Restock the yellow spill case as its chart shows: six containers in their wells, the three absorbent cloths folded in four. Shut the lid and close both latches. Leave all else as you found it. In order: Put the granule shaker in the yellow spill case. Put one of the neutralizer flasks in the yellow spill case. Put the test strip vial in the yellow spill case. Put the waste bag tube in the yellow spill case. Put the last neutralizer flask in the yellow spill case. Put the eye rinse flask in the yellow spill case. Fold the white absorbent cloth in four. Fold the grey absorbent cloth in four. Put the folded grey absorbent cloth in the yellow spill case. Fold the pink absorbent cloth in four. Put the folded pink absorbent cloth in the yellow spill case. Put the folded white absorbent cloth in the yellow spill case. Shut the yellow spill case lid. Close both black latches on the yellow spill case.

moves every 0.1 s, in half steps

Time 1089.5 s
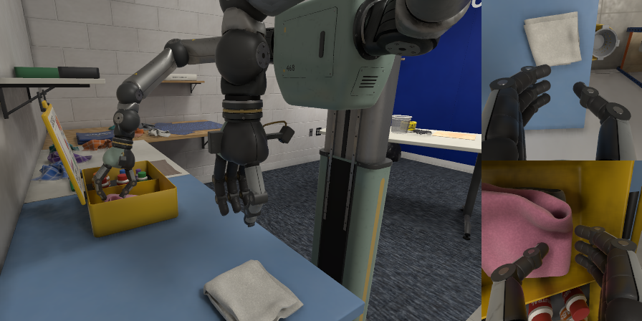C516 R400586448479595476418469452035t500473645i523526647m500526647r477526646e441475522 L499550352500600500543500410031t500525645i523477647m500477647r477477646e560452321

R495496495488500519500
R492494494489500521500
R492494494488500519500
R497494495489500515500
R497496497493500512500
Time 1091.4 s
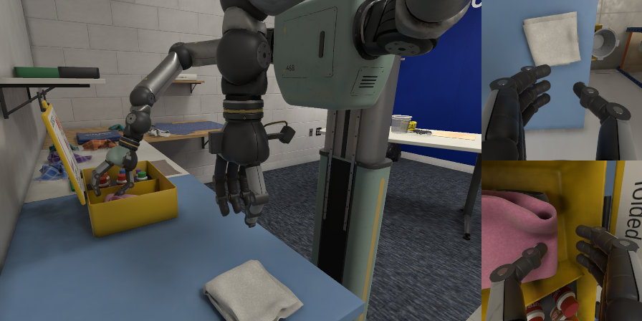C516 R398582446463587467425452455041t500470645i523528647m500528647r477528647e444476530 L500550352500600500543500410031t500525645i523477647m500477647r477477646e561452320

R523446509512496491500 L519494483
R527444508516490490500 L522494478
R527450508519484492500 L523494476
R526452506519478493500 L523492476
R526456506519474493500 L523492476
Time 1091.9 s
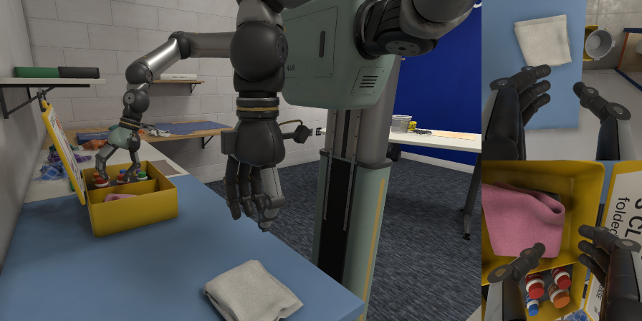C516 R405569448473594477428465440045t500468645i523531647m500531647r477531647e443467529 L505549346500600500543500410031t500525645i523477647m500477647r477477646e568452318

R528458506519474492500 L523494476
R530456507519474492500 L523494476
R530454505519474493500e498462472 L523494476
R530458505519474493500e498464472 L523492476
R532464505517472494500e498470474 L523492476
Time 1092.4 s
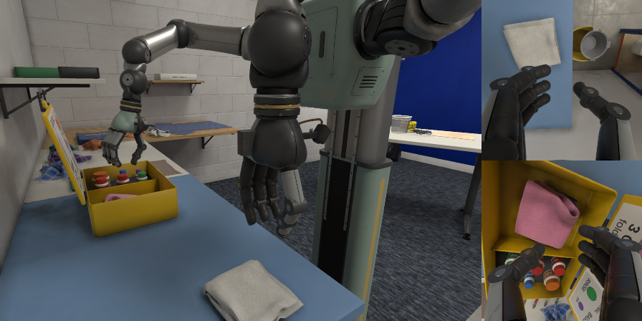C516 R412558450484598488444481419045t500468645i523531647m500531647r477531647e443457524 L511547339500600500543500410031t500525645i523477647m500477647r477477646e577453317

R532470505515472494500e500470473 L522494478
R528476506511470495500e501480485 L522494478
R526478506507468496500e502484491 L523492476
R526482506505468495500e503484495 L523492476
R528486506505468495500e501492496 L524494478
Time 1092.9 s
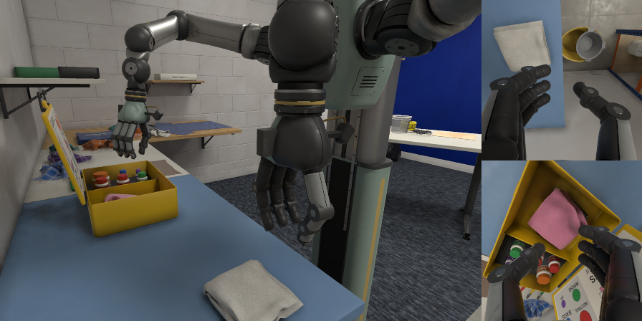C516 R420551451491599494469491405045t500468645i523531647m500531647r477531647e444451522 L517546332500600500543500410031t500525645i523477647m500477647r477477646e585454316

R528486504505468497500e501492496 L524492478
R528486504505468497500 L521492477
R528486506505468497500 L521494477
R528488506505468497500 L523494476
R528488504505468497500 L524492478
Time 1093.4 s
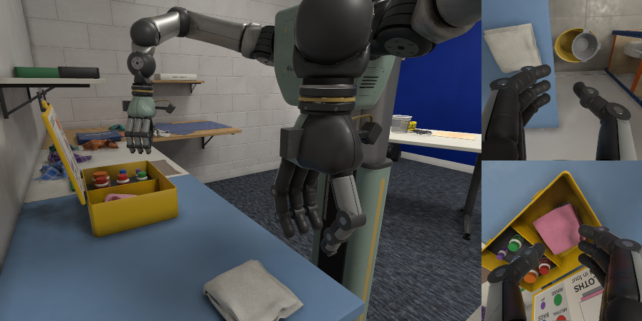C516 R427548452496600497499497400045t500468645i523531647m500531647r477531647e445449522 L522545325500600500543500410031t500525645i523477647m500477647r477477646e592456316

R528488504505468497500 L522492478
R526490504503470497500 L520494481e519496502
R522490505503474497500 L519494483e515500501
R517492504503482497500 L514494489e506504501
R511496504501488498500 L510498491e506498501
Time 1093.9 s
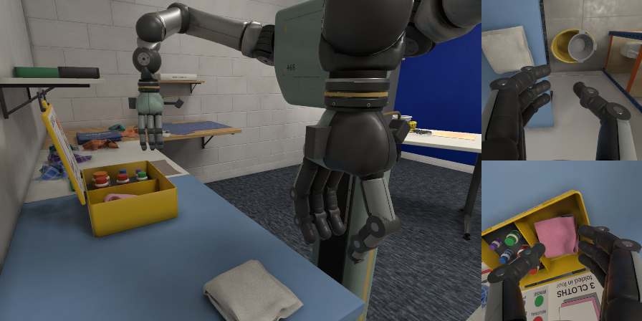C516 R433545453499600500524500403045t500468645i523531647m500531647r477531647e445446521 L527543320500600500543500410031t500525645i523477647m500477647r477477646e598457316

R507498503 Le500498500
R502498501500498500500
hold
hold
hold
R501498504
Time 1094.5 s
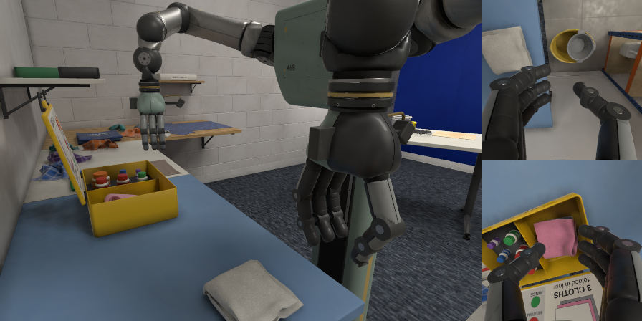C516 R434545453500600500527500404045t500468645i523531647m500531647r477531647e445446520 L528543319500600500543500410031t500525645i523477647m500477647r477477646e599457316

R499500502t500504500i500497500m500497500r500497500
R494504501498498500500t500507500i500493500m500493500r500493500
R488510501496498501500t500510500i500490500m500490500r500490500
R482516500494496499500t500511500i500489500m500489500r500489500
R478520501494494499500
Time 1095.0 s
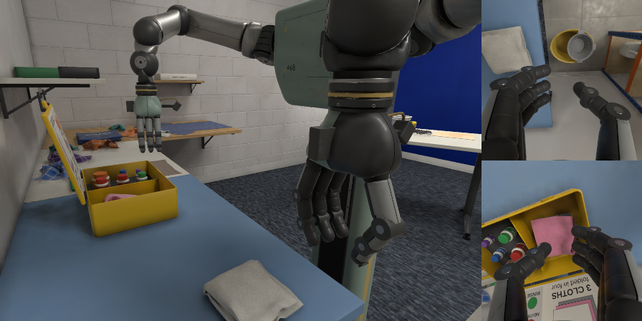C516 R431548452500600497530497405024t500478645i523520647m500520647r477520647e445448521 L528543319500600500543500410031t500525645i523477647m500477647r477477646e598457316

R471522501492494500500t500504499i500498500m500498500r500498500
R469524501490494500500t500501500i500499500m500499500r500499500
R469524501490494500500t500504500i500496500m500496500r500496500
R469524501492494500500t500502500i500499500m500499500r500499500e498510500
R469524499492494500500t500505498i500497499m500497499r500497499e497510497
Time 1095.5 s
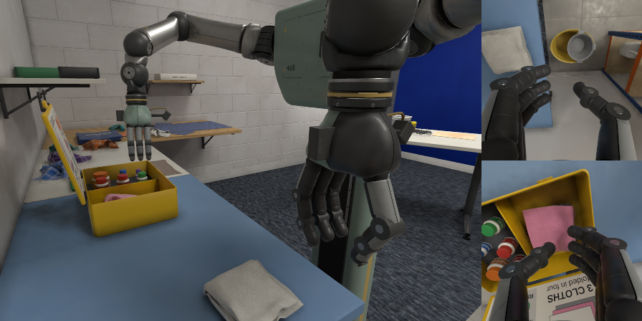C516 R422555452501599489535490407016t500482645i523517647m500516647r477517647e444452524 L528543319500600500543500410031t500525645i523477647m500477647r477477646e599457316

R469524497490494502500t500502500i500498500m500498500r500498500
R471526499490494502500t500502500
R469526501490492500500t500499501i500500501r500500501
R469524499490492500500t500501500i500499500r500499500
R469524499492494500500t500504499i500497499m500497499r500497499e495536503
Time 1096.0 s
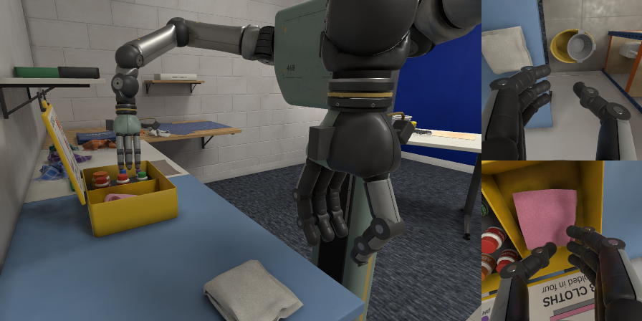C516 R413563451502598481541482411012t500484645i523515647m500514647r477515647e443457525 L528543319500600500543500410031t500525645i523477647m500477647r477477646e599457316

R471524499492494500500t500501500i500499500m500499500r500499500
R471526501490492500500t500499500
R473528498488492501500m500501500
R475530498488492501500
R477530497490494500500
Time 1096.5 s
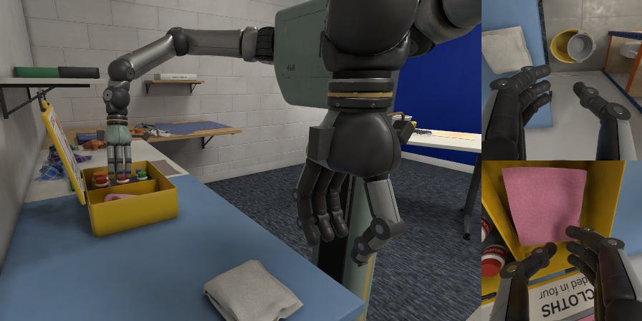C516 R405571450504596472547473416012t500484644i523514647m500514646r477514647e442465525 L528543319500600500543500410031t500525645i523477647m500477647r477477646e599457316

R478532495492496500500
R482534494492496500500
R486536493491496498500
R488536493489494498500
R491534490489494498500
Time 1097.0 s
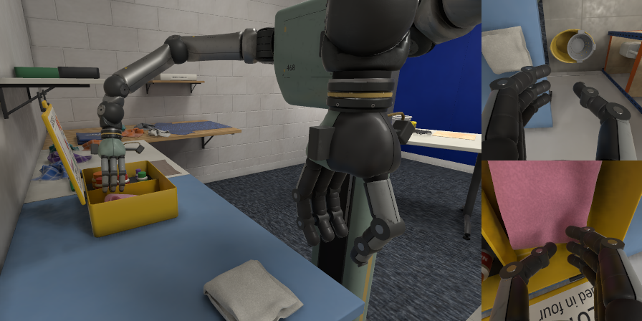C516 R401581448507593464551466421012t500484644i523514647m500514646r477514647e441472521 L528543319500600500543500410031t500525645i523477647m500477647r477477646e599457316

R498530484491496498500
R507522476494498499500
R515512470
R521504466
R525504465
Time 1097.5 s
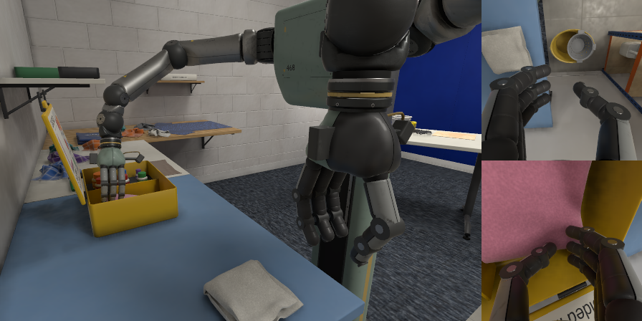C516 R404585440508592461552463423012t500484644i523514647m500514646r477514647e441477517 L528543319500600500543500410031t500525645i523477647m500477647r477477646e599457316

R521506468
R518506473e496504476
R515506478e497504478
R511504485e498504484
R508502492
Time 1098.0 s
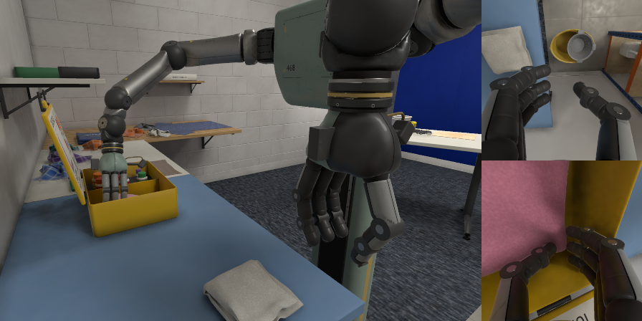C516 R407587433508592461552463423012t500484644i523514647m500514646r477514647e440478513 L528543319500600500543500410031t500525645i523477647m500477647r477477646e599457316

hold
hold
hold
R500500502
hold
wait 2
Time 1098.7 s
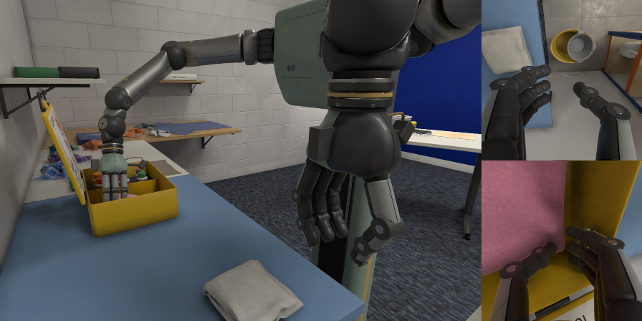C516 R408587433508592461552463423012t500484644i523514647m500514646r477514647e440478512 L528543319500600500543500410031t500525645i523477647m500477647r477477646e599457316

R501488506t500498501i500502500m500503501r500502500
R502476508t500494501i500506500m500506501r500506500
R502462510t500491500i500509500m500509500r500509500
R507452513t500489500i500511500m500511500r500511500
R514442515502500500500t500488500i500511500m500511500r500511500
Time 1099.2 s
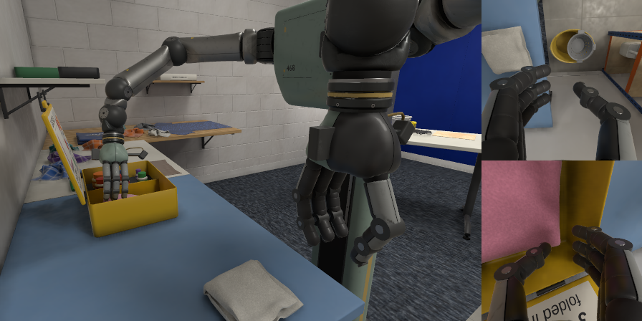C516 R408579435508592461552463423032t500475645i523524647m500524647r477524647e440474517 L528543319500600500543500410031t500525645i523477647m500477647r477477646e599457316

R524438517504500501500i500509500m500509500r500509500
R535440518508500500500r500505500
R543446519510500500500e505460513
R545448518510500500500
R547448518510502500500
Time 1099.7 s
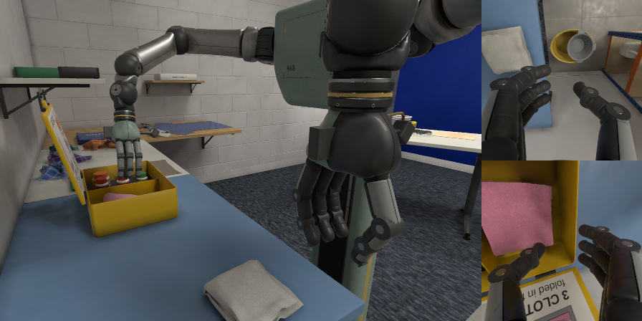C516 R418564440507595468551469420046t500468645i523531647m500531647r477531647e442464524 L528543319500600500543500410031t500525645i523477647m500477647r477477646e599457316

R550450513512502499500
R553454508512500499500
R558460501512500497500
R560468492511500495500
R558474484509500496500
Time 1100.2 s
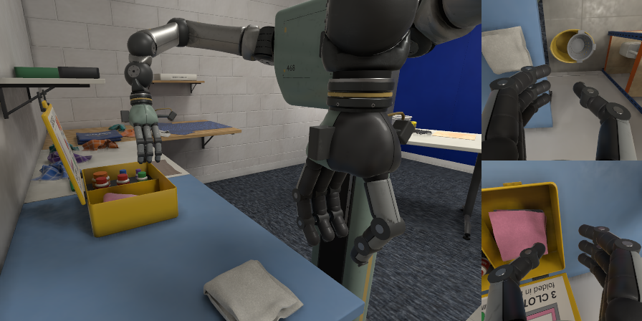C516 R433553440509597478550477417046t500468645i523531647m500531647r477531647e443457524 L528543319500600500543500410031t500525645i523477647m500477647r477477646e599457316

R550482484507500496500e497482468
R538486487505500497500
R527490492503500497500
hold
R504498501
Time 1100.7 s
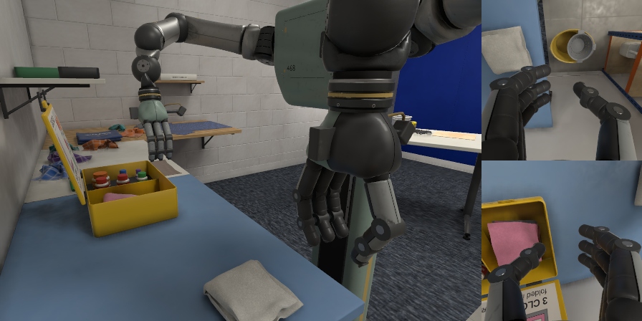C516 R440550437510598482549479416046t500468645i523531647m500531647r477531647e443454520 L528543319500600500543500410031t500525645i523477647m500477647r477477646e599457316

hold
hold
R511502493500498500500
R521506483
R530510472500498500500
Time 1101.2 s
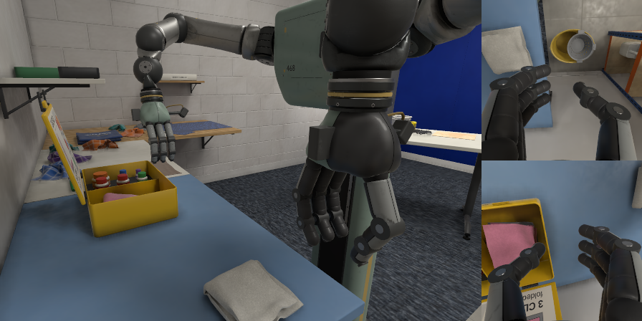C516 R443552434511598482550479416046t500468645i523531647m500531647r477531647e442454518 L528543319500600500543500410031t500525645i523477647m500477647r477477646e599457316

R538512462
R547516454498496499500
R554518448e493512444
R556518448498496499500e497508435
R557520446498496499500
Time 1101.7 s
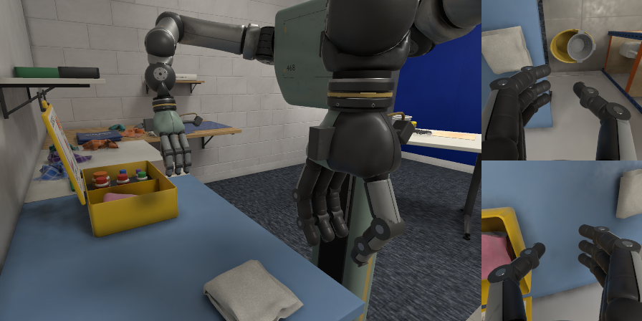C516 R456556420512597481553477418046t500468645i523531647m500531647r477531647e441457504 L528543319500600500543500410031t500525645i523477647m500477647r477477646e599457316

R555520446498496499500
R557520446
R554518448498496499500
R556520448498496499500
R554520448498496499500e511516434
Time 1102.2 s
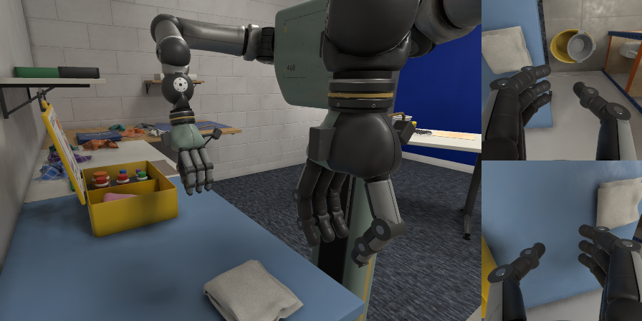C516 R471563405514597480555476420046t500468645i523531647m500531647r477531647e441462487 L528543319500600500543500410031t500525645i523477647m500477647r477477646e599457316

R553522446498496499500e515516433
R551528447e519524432
R549534447498498500500
R543538449498496500500
R540544452
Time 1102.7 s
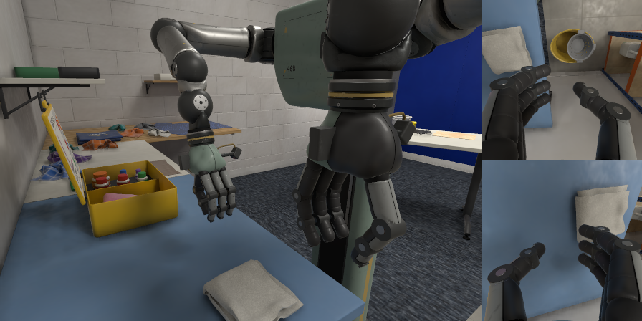C516 R484572390515597480558475422046t500468645i523531647m500531647r477531647e447469468 L528543319500600500543500410031t500525645i523477647m500477647r477477646e599457316

R540546452498498500500
R538546452498498500500
R533544457
R531538464500498500500e534526451
R523528474
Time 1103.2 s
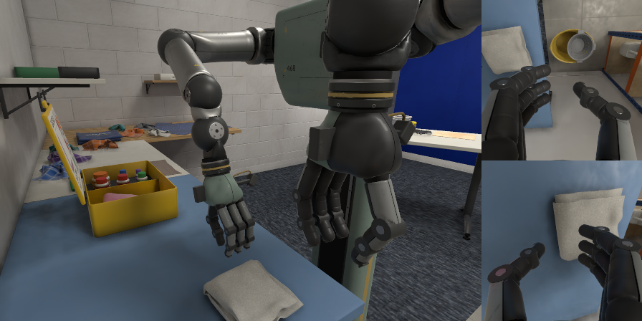C516 R493584377516597481559475423046t500468645i523531647m500531647r477531647e455478454 L528543319500600500543500410031t500525645i523477647m500477647r477477646e598457316

R516518482
R506508492498500500500
R502500500
hold
hold
hold
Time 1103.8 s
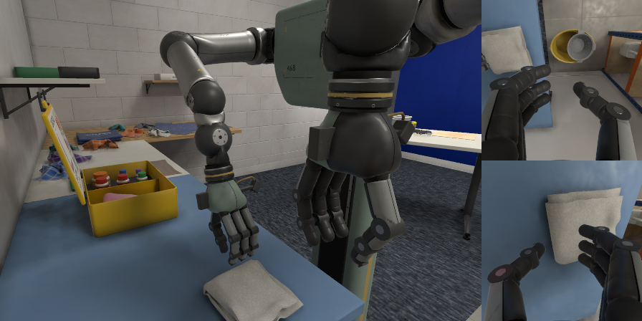C516 R494586376516597480559474424046t500468645i523531647m500531647r477531647e457480451 L528543319500600500543500410031t500525645i523477647m500477647r477477646e598457316

hold
R501498504
hold
R499498504
hold
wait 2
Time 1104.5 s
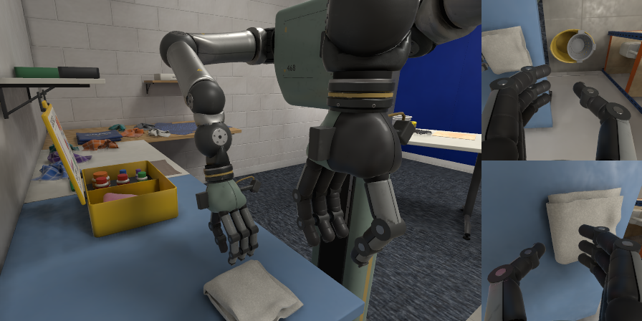C516 R494586376516597480559474424046t500468645i523531647m500531647r477531647e457480451 L528543319500600500543500410031t500525645i523477647m500477647r477477646e598457316

R502504501
R502512501
R502518500
R504524499
R504526499500498500500
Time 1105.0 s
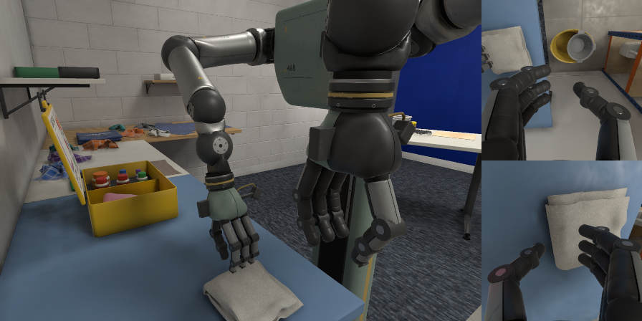C516 R495591375516597480559475424046t500468645i523531647m500531647r477531647e458483450 L528543319500600500543500410031t500525645i523477647m500477647r477477646e598457316

R504526499
R503526497
R504526499498498500500
R502520500
R502514501
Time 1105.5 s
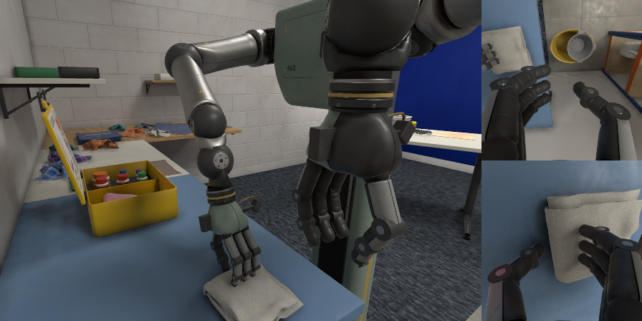C516 R495597374516597480561474425046t500468645i523531647m500531647r477531647e461488449 L528543319500600500543500410031t500525645i523477647m500477647r477477646e598457316

hold
R500500502
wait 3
R500500502
hold
R500502502
hold
Rt500499500
hold
Rt500498500
hold
Rt500501500i500498500m500498500r500498500
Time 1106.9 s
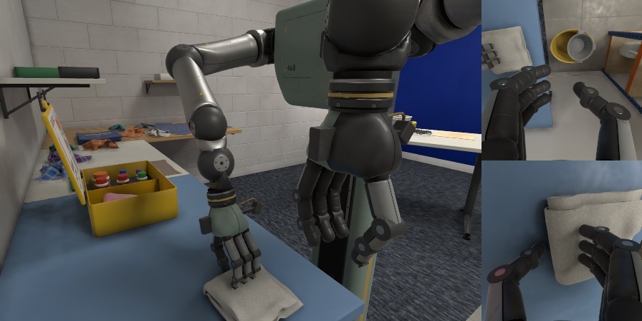C516 R495598374516597480561475425046t500468645i523531647m500531647r477531647e461489448 L528543319500600500543500410031t500525645i523477647m500477647r477477646e598457316

Rt500504500i500494500m500495500r500494500
Rm500495500
Rt500505501i500494500m500495500r500494500
Rt500504501i500494500m500495500r500494500
Rt500505500i500494500m500495500r500494500
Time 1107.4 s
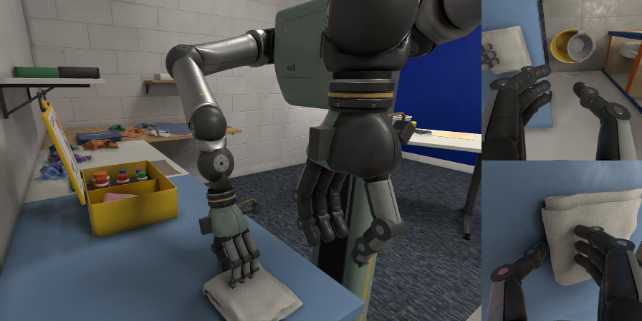C516 R495598374516597480561475425035t500473645i523524647m500525647r477523647e461489448 L528543319500600500543500410031t500525645i523477647m500477647r477477646e598457316

R502502501t500506500i500494500m500495500r500494500
Rt500506500i500494500m500495500r500494500
Rt500505500i500494500m500495500r500494500
Rt500505500i500494500m500495500r500494500
R501502504t500505500i500494500m500494500r500493500
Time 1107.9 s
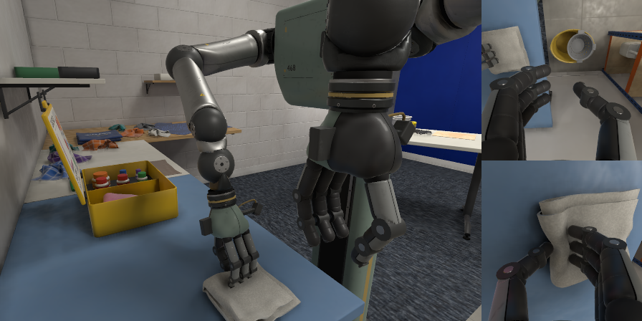C516 R496599374516597480561474425021t500480645i523516647m500518647r477516647e461489448 L528543319500600500543500410031t500525645i523477647m500477647r477477646e598457316

Rt500505500i500493499m500494500r500493499
Rt500506500i500493499m500494500r500493499
R499502502t500506499i500493499m500493499r500493499
Rt500507499i500494499m500493499r500493499
R501504504t500502499i500493499m500493499r500493499
